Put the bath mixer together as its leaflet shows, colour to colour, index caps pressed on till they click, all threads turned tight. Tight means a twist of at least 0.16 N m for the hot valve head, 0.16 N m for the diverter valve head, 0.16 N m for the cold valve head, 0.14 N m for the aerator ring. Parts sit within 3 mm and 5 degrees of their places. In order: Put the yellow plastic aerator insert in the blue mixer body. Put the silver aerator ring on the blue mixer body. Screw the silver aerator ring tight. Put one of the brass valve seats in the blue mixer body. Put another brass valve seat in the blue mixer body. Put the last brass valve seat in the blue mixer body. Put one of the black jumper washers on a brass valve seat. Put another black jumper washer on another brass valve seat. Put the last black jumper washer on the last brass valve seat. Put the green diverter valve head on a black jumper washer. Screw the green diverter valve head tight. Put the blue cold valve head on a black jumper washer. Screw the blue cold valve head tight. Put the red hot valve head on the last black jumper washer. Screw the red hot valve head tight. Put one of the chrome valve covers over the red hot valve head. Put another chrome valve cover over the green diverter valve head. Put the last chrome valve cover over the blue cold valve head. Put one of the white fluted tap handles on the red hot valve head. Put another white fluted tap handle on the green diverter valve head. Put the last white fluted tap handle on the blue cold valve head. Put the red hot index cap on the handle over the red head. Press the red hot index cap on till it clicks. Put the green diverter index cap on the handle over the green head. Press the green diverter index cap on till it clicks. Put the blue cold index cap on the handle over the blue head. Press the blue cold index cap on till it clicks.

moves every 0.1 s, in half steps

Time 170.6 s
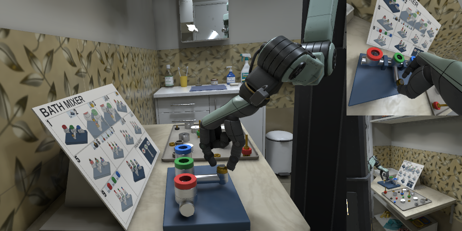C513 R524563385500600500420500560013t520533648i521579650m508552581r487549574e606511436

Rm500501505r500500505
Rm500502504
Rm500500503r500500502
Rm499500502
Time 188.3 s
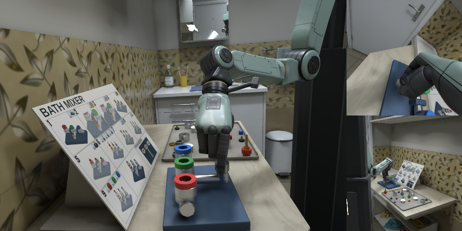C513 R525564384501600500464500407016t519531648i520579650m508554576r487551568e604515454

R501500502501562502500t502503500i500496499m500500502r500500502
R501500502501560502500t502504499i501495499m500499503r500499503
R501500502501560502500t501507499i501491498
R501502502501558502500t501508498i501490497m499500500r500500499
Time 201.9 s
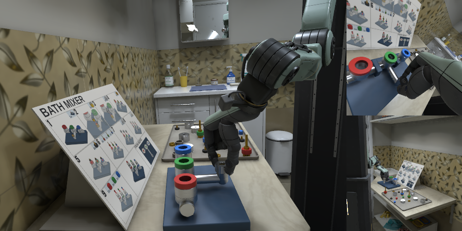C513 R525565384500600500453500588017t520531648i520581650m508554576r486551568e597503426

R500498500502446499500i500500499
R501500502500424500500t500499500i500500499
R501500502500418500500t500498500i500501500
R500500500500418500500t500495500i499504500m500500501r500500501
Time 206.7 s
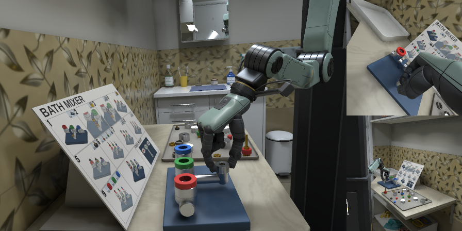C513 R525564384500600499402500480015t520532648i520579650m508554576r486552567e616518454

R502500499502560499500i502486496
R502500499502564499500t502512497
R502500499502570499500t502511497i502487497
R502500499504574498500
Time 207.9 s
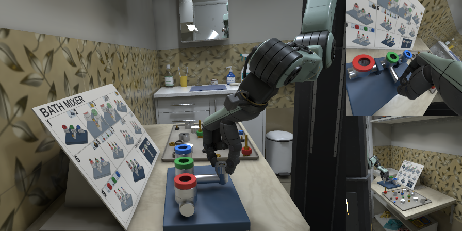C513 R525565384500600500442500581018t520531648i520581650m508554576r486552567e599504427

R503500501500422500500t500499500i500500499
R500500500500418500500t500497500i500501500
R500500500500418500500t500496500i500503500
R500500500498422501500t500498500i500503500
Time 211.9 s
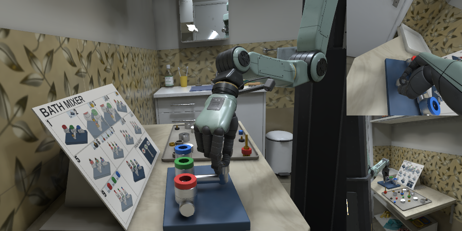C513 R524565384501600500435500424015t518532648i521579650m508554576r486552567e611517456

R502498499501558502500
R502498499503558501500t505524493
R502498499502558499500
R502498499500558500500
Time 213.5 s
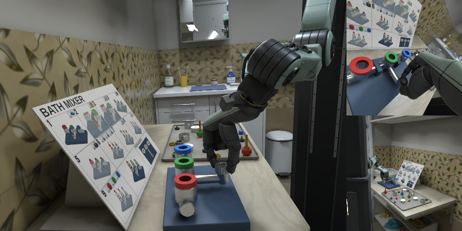C513 R524565384499600500453500588013t512534648i523578650m508554576r486552567e598503426

hold
hold
R499500498500500500500
Rt513523493i503479493
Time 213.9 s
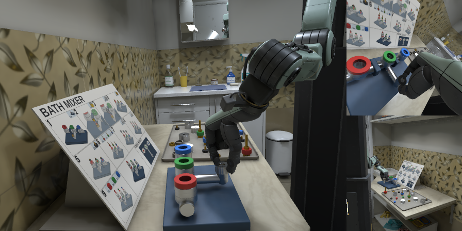C513 R526565385499600500455499589013t517534648i521578649m508554576r486552567e598503426

R497500499
hold
Rt512522494i503480494
R497500497500502500500t506510498i501490498
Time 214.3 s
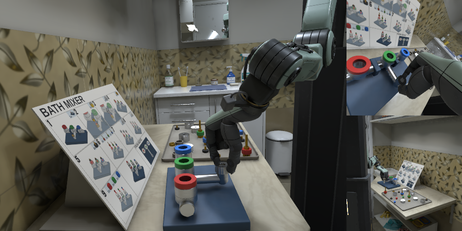C513 R526565385499600500455500589013t517534648i520578650m508554576r486552567e598503426

R494498496499506498500t499500500i500500501
R494498496499504498500i500501500
R496498495500498500500t501499500
R497500497500476500500i500500499
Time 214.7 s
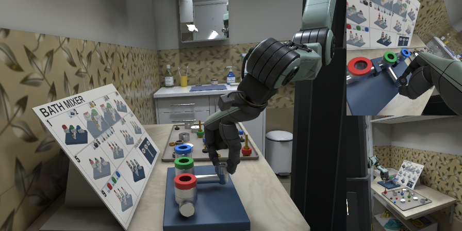C513 R525564384500600500453500588017t516532648i520582650m508554576r486552567e597502425

R498500501500444500500t502499500i500500499
R501500502500424500500t504507499i501493499m499499513r500496511
R503500501500418500500t503516497i502484497m500499510r500497509
R501498502501428502500t504524493i504476493m500500503r500499503
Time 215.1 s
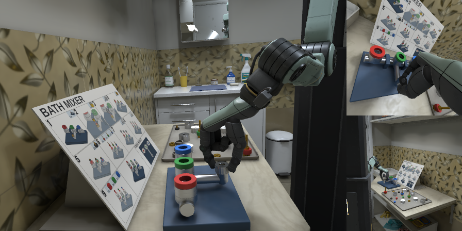C513 R525564384501600500414500550013t521534648i520580650m508553585r487549576e606511437

R500500500499458503500t501524493i504475492m500500496r500500497
R499500498t497524493i504475492r500500497
Rm500500496r500501497
R499500498500500500500r500501497
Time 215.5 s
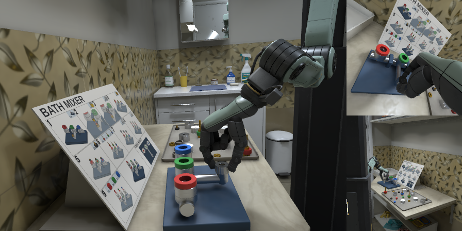C513 R525564384500600500408500540013t523534648i520580650m508553580r486550571e610514442

R499500498500510500500t495523492m500500497r500501497
R497500499500542500500m500501497r500501497
R499500498500570500500
R500500500502580499500
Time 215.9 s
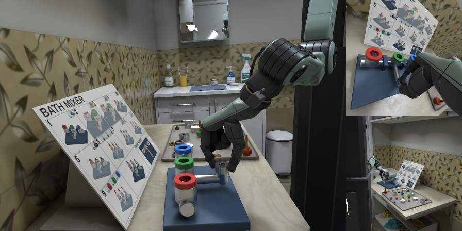C513 R525564384499600499424500565013t516534648i520580650m508554576r486551568e605510434

R501500502501580497500
R504498505501554497500t508523494r500501499
Rt512523494
Rt515524494
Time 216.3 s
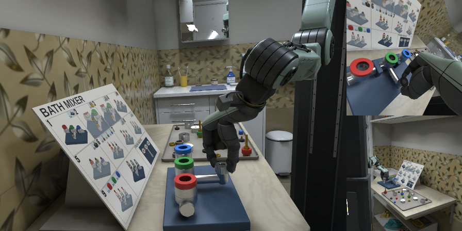C513 R524564384500600500454500589013t509534647i522578650m508554576r486552567e597502425

hold
R503498501500500500500
hold
Rt512525493i503478493
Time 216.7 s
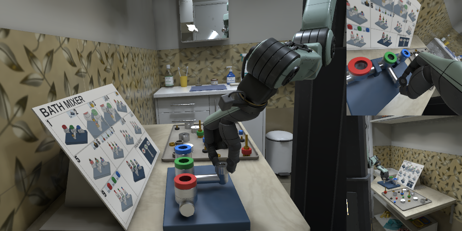C513 R525564384500600500454500589013t512533648i521578650m508554576r486552567e597502425

hold
R500500500500500500500
hold
Rt513526493
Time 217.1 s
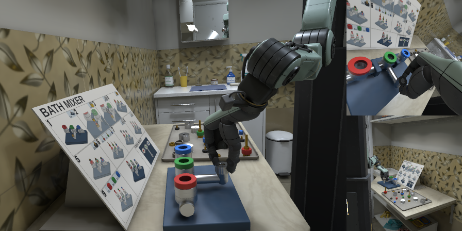C513 R525564384500600500454499589013t514534648i520578650m508554576r486552567e597503425

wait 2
Rt507514497i502488497
R499500498500502500500t500501500i500499500
R498500496499504498500t500499500i500501500
R499500498
Rt501499500
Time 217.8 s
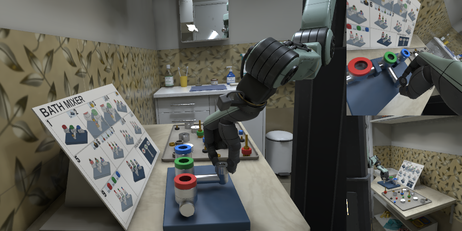C513 R525564384500600500455500590016t513532648i520581650m508554576r486552567e597502425

Rt501499500i500500499
Rt501496500i499503500
Rt504491500i499508500m500499506r500498505
Rt505493500i499508500m500498509r500497508
Ri500504500m500498509r500498509
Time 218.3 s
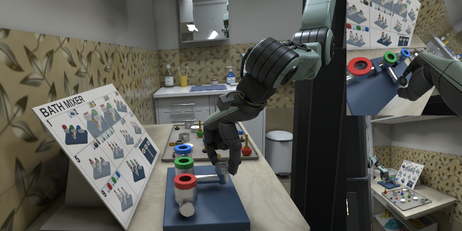C513 R525564384500600500455500590027t516524648i519588650m508552582r487550572e597502425

Rt502500500m500500507r500499506
Rt501501500r500500504
hold
Rt501500500m500501501r500500502
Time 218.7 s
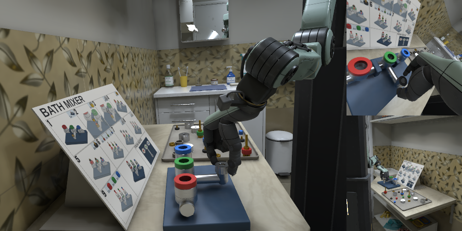C513 R525564384500600500455500590027t518524648i520589650m508552589r487549579e597502425

R500490500
R500472504
R501460517
R503460538500498500500
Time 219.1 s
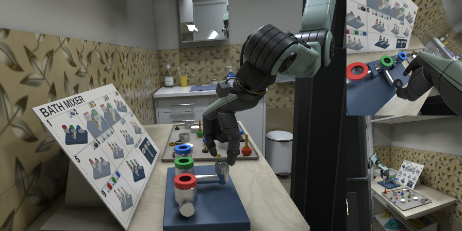C513 R525559386500600500455500590027t519524648i520589650m508553589r487549580e597503426

R507470551
R506484550500498500500
R502494536
R501500517
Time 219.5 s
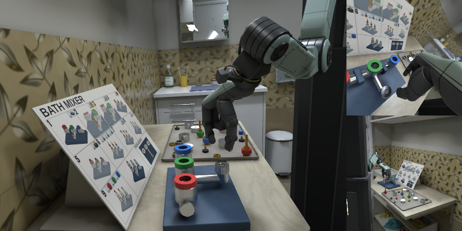C513 R526554396500600499454501589027t519524648i520589650m508553589r487549580e601508434

hold
hold
hold
Ri499501500
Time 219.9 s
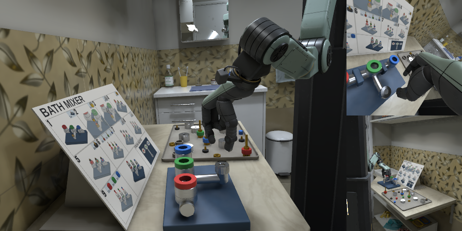C513 R526555396500600500454500589027t519524648i520589650m508553589r487549580e601508434

Rt500492502i499509502
Rt500480503i499520502
Rt500472501i500530499
Rt501474497i501523497
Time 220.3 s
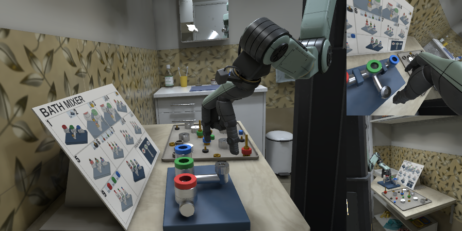C513 R526555396500600500454500589066t519499650i519616651m508553589r487549580e601508434

Rt500483497i501514497
hold
hold
hold
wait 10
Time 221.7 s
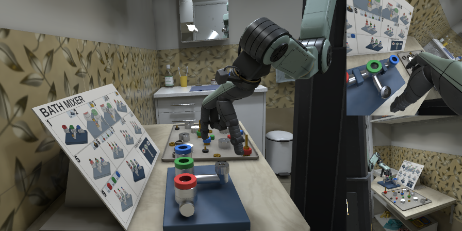C513 R526555396500600500454500589082t519487647i519625648m508553589r487549580e601508434

R502498504t500502501i500497501
R502500521t500509502i500492502
R504500544t500513501i500489501
R505500568497500499500t501513500i500489500
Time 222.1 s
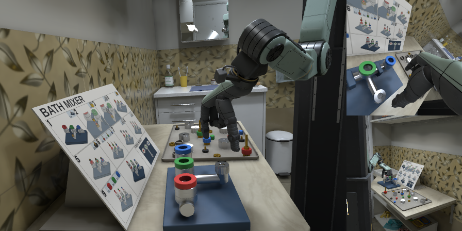C513 R526554403500600499454501589066t519499649i519614650m508553589r487549580e603510438

R508502586t500510500i500490500
R509504598497500499500t500509500i500490500
R510504605497500497500t500509498i500490495
R510504606t500510492i500490490
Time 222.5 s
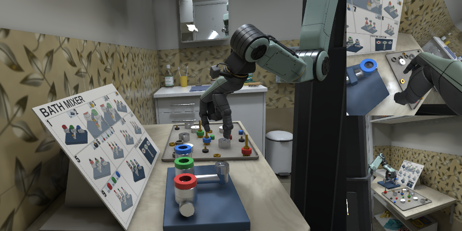C513 R528555425502600496454505589046t520511647i520599647m508553589r487549580e610516451

R510504606497500499500t501511484i501491485
R508506605t502509483i502491486
R510506605499500498500t502507488i502491491
R510508605499500498500t501508495i501491496
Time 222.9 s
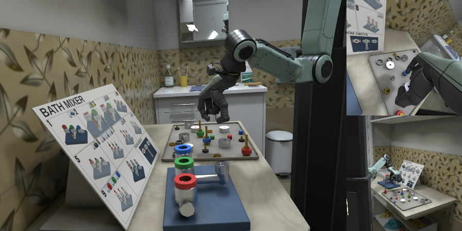C513 R530556448504600493454507588027t522524629i522587631m508553589r487549580e620519463

R510508605497502499500t500504499i500497499
R510510605t500504500i500497500
R508510605500500500500t500501501i500499500
R510512605499500498500t501500499i501494499m500500499r500500499
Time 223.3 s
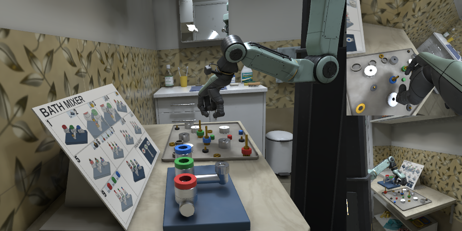C513 R533558472505599491454510588020t522528629i523583630m508553589r487549580e628521469

R510514605499500498500t501500500i500499500m500500501r500499500
R507518603500500500500t500503499i500499500
R508524601498500501500t500504499i500497499m499500500r500500499
R509530598497500499500t500509497i501492497m500499496r500500497
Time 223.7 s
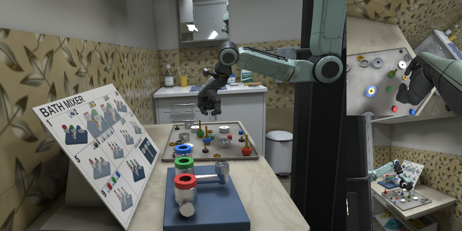C513 R535563495506599488454513588015t522531628i523579629m508553589r487548579e633521471

R507534588t500501501i500501501m500499500r500501500
R505540568500502500500m500500502
R502544545499502498500r500500502
R500538522t500499500
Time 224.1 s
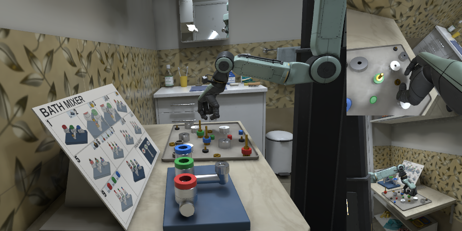C513 R536572508507599486455516588016t522532629i523581631m508552590r487548580e632521471

R499528507500500500500
R500516500
hold
hold
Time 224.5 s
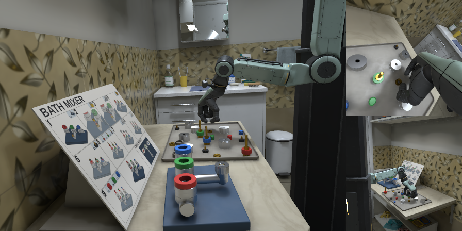C513 R536575508507599486454516588016t522532629i523581631m508552590r487548580e633521471

hold
hold
R498516501
R500532500
R500536500
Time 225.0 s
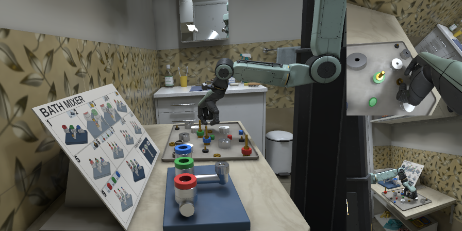C513 R536578508507599486454516588016t522532629i523581631m508552590r487548580e633521471

R500534500
R500526500
R502518499
R500508500
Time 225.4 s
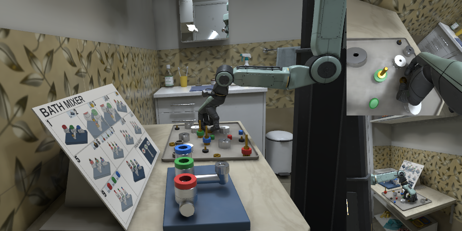C513 R536584508507599486454516588016t522532629i523581631m508552590r487548580e633521471

hold
R500502500t500502500i500498500
Rt500505500i500495500
hold
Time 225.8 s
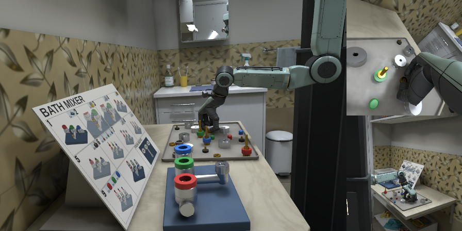C513 R536584508507599486454516588013t522534629i523579631m508552590r487548580e633521471

Ri501495500
Rt500502500i501495500
Ri501495500
R500502500t500498500i500499500
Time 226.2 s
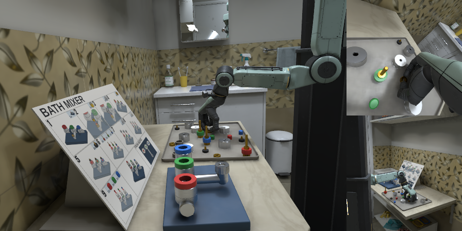C513 R536584508507599486454516588007t522537629i524573631m508552590r487548580e633521471

Rt500500499i500498499m500500498r500500498
Rt500502498i500498498m500499496r500500496
Rt500504499i500497499
Rm500500496r500500496
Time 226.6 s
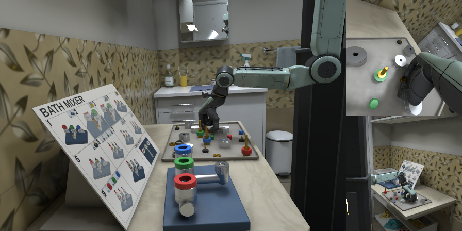C513 R536585508507599486454516588007t522536628i524573630m508552586r487548576e633521471

Rm500500496r500500497
Rm500500496r500500497
R500500500m500500496r500501497
R502488499502498499500
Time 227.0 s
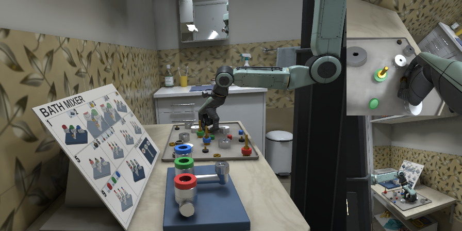C513 R536584508507599486454516588007t522536629i524573631m508552581r487549572e633521471

R501472497502496499500i501496499m500501497r500501498
R498452490501494502500
R494434481501492502500t501504498m500501498r500501498
R490430456503492501500
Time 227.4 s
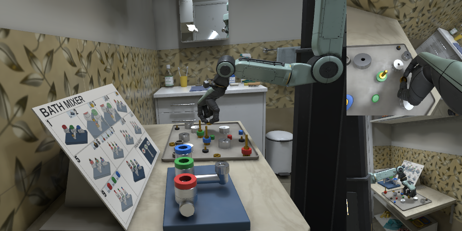C513 R535572505507599488450514585007t522536629i524573631m508553578r487550570e634521471

R485434433503492501500
R479446414502492499500
R476458404502492499500
R475470400501492502500
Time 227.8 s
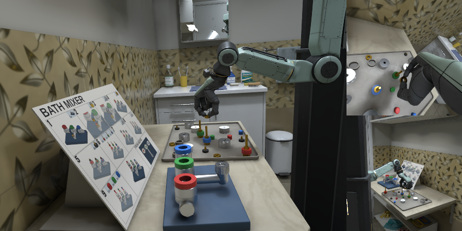C513 R531561486507599491445511583007t522536629i524573631m508553578r487550569e631521471

R474476398501492502500
R476482397500492500500
R475486395500492500500
R474488394500492500500
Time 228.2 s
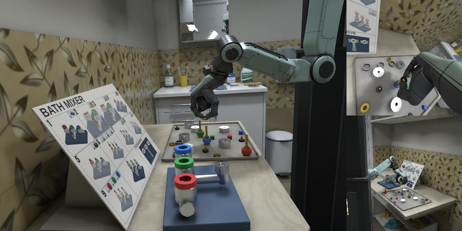C513 R525557463506600493440509579007t522536629i524573631m508553578r487550569e625520468

R474488394499492503500
R475492395499490503500
R475494395501490502500
R475494395500492500500
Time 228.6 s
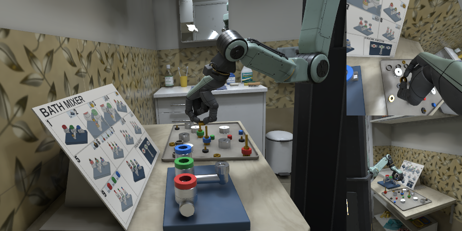C513 R520556440505600495434507575007t523536629i524573631m508553578r487550569e616519462

R475494395500492500500
R475496395501492502500
R475498395501492502500
R476498397499492503500
